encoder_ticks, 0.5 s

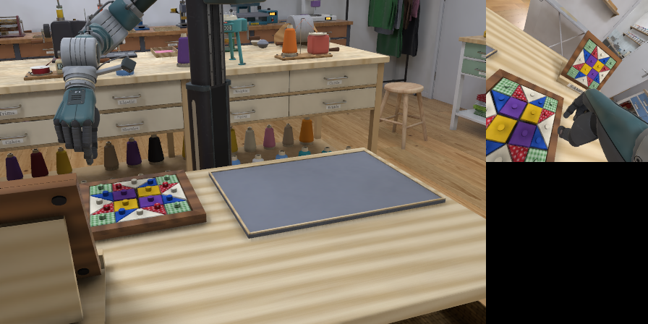R joints -44 33 56 95 50 -51 6, 202 -648 130, 3 0 -100, 71 -70 2, 8, tips 15 30 125, 15 63 126, 7 43 74, -10 40 66, -22 39 59. Torso joints 826. Base. Camera 1031 -1111 458, -62 70 -36, 76 66 -2
1551,2421,2684,3134,2614,1464,2115,8,15,30,125,15,63,126,7,43,74,-10,40,66,-22,39,59,826,0,0,2048

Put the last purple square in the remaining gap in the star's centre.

done
